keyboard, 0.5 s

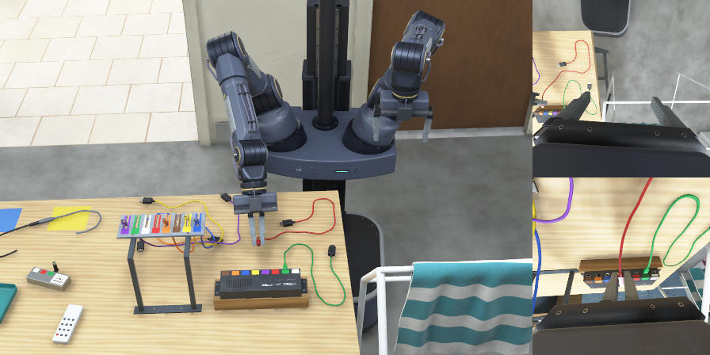R -66 1292 1319, 6 78 -62, 100 -1 8, 10. L 299 1070 1452, 0 100 0, 100 0 -9, 110. Base. Camera 1390, -2 63 77, 100 3 0

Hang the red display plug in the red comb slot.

R> a62 r42 w31 k20 q2 l1 x10
